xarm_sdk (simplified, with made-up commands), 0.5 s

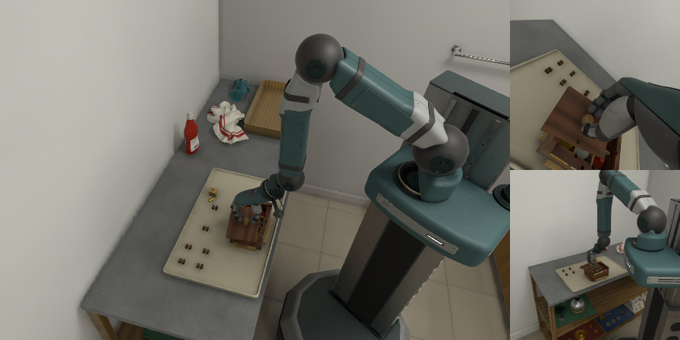R 300 -354 115, 0 0 -100, 53 -85 0, 23, tips 16 27 124, 21 65 125, 4 66 125. Base. Camera 810 160 1047, -51 -49 -70, -74 67 6
arm.set_servo_cartesian([299.9, -353.9, 114.9, -179.9, -0.1, 31.9])
arm.set_gripper_position(207)
arm.move_thumb(15.6, 27.1, 124.0)
arm.move_index(20.8, 64.6, 125.3)
arm.move_middle(4.4, 66.3, 125.1)
base.move(0.0, 0.0, 0.0)

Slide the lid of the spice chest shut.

arm.set_servo_cartesian([300.2, -353.7, 110.7, -179.9, 0.0, 31.8])
arm.set_gripper_position(214)
arm.move_thumb(14.6, 27.1, 124.0)
arm.move_index(20.8, 66.6, 125.3)
arm.move_middle(3.4, 66.3, 125.1)
base.move(0.1, 0.0, 0.0)
